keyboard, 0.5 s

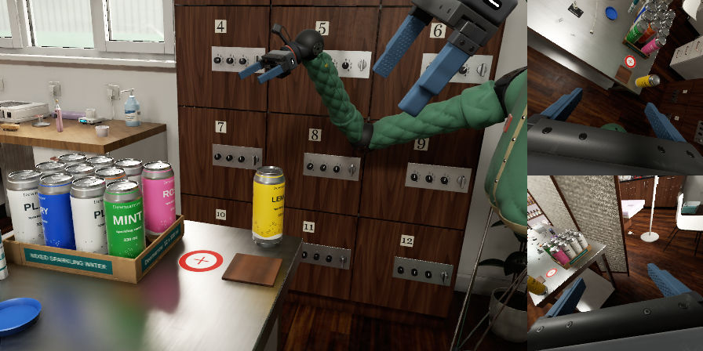R -30 86 1200, -79 44 -42, -48 -2 88, 110. L 151 35 472, -47 86 22, 0 -25 97, 110. Camera 361, 1 30 95, 100 -3 0

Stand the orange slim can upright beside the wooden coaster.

L> a30 f6 w16 q2 l2 x6
